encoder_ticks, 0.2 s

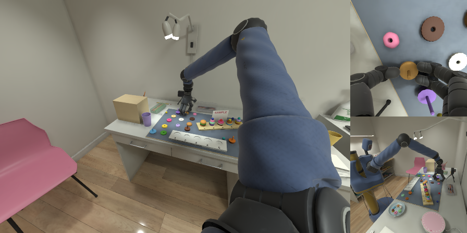R joints -45 137 8 81 -47 37 18, 792 -693 13, 0 1 -100, -21 98 1, 33, tips 0 -30 158, 15 26 160, -15 25 160. Torso joints 446. Base. Head -37 31. Camera 127 -62 535, 68 -52 -52, -60 -80 0
1537,3603,2144,2973,1515,2470,2249,33,0,-30,158,15,26,160,-15,25,160,446,0,0,2048,1625,2400

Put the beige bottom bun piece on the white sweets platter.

1551,3606,2140,2980,1509,2476,2243,18,0,-27,157,15,23,159,-15,24,160,446,0,0,2048,1626,2401
